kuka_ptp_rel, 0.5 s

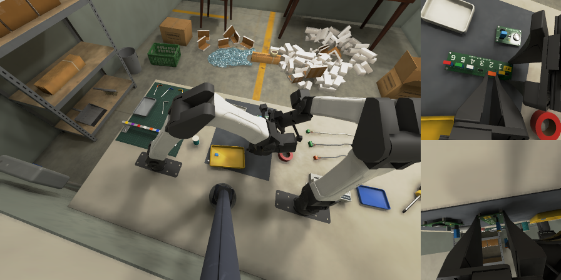R joints 16 11 122 35 47 -74, 348 -128 835, -5 70 -71, -100 -7 0, 39. L joints 73 32 92 46 127 -106, 318 -81 882, 62 4 -78, 8 -100 1, 11. Camera -97 19 1448, 47 14 -87, 28 -96 0

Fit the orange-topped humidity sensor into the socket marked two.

R: GRIP(28.8)
L: PTP_REL {A1 -0.52, A2 0.72, A3 0.64, A4 -1.44, A5 0.22, A6 -0.55}
L: GRIP(0.8)
